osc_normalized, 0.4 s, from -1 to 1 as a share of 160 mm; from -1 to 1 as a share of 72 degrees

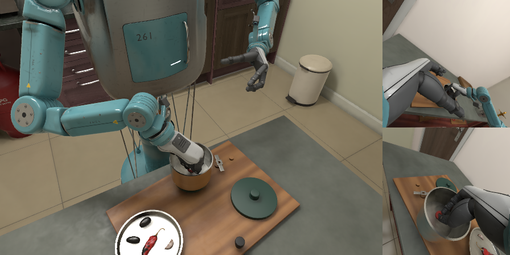R 454 -59 69, -7 12 -99, 84 55 1, 0, tips 16 36 124, 16 55 125, 7 44 68. L 335 153 239, 9 -100 -3, -99 -9 13, 96, tips 15 12 123, 21 -106 124, 4 -106 125. Base. Camera 818 -258 633, -62 34 -70, 47 88 0

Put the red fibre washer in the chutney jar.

[0.001, 0.001, -0.017, 0.000, 0.000, 0.000, 1.00, -0.002, 0.007, 0.001, 0.003, -0.008, -0.001, 0.000, 0.000, 0.000, 0.000, 0.000, 0.000, 0.000, 0.000, 0.000, -1.00, 0.000, 0.000, 0.000, 0.000, 0.000, 0.000, 0.000, 0.000, 0.000, 0.000, 0.000, 0.000]
